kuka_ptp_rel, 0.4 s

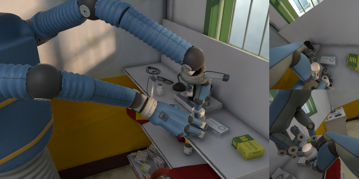R joints 92 -17 54 63 32 53 -2, 839 321 51, 47 67 -57, 82 -57 0, 57, tips 26 32 198, 42 115 200, 12 115 199, -19 69 90. L joints 116 -14 -11 55 -22 -69 108, 844 331 126, 0 0 -100, 3 -100 0, 44, tips 26 -38 198, 42 -107 199, 10 -108 199, -18 -69 90. Torso joints 366. Camera 968 -629 710, -36 81 -46, 92 40 -2

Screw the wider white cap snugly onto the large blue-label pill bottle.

R: PTP_REL {A1 0.02, A2 -0.04, A3 0.03, A4 -0.10, A5 0.12, A6 -0.04, A7 -0.13}
R: GRIP(42.1)
L: PTP_REL {A1 10.43, A2 4.42, A3 5.94, A4 21.84, A5 -18.04, A6 30.92, A7 -15.27}
L: GRIP(29.3)
SET_torso({t1 -0.9})
